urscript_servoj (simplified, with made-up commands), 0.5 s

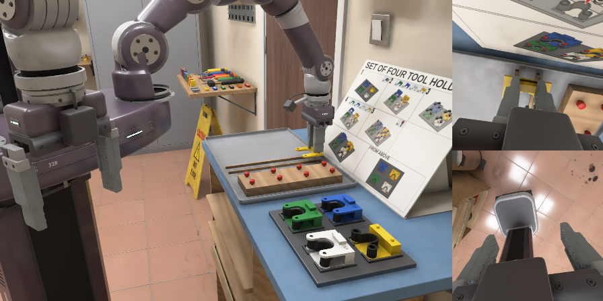R joints -7 -5 23 127 0 35 7, 312 -158 230, 0 0 -100, 0 -100 0, 94. L joints 59 47 27 72 0 33 -10, 298 585 46, 1 1 -100, 76 -65 0, 25. Torso joints 784. Base. Camera 706 -377 444, -56 74 -37, 81 59 -4
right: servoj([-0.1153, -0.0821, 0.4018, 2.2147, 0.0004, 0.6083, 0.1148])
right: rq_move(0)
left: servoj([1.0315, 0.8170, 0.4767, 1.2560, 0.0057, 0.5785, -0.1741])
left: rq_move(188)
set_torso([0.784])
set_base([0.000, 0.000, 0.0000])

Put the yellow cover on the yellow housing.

right: servoj([-0.1175, -0.0823, 0.4016, 2.2146, 0.0000, 0.6087, 0.1174])
left: servoj([0.8329, 0.6573, 0.4983, 1.3836, 0.0023, 0.5921, 0.0274])
left: rq_move(255)
set_base([0.000, 0.000, 0.0001])
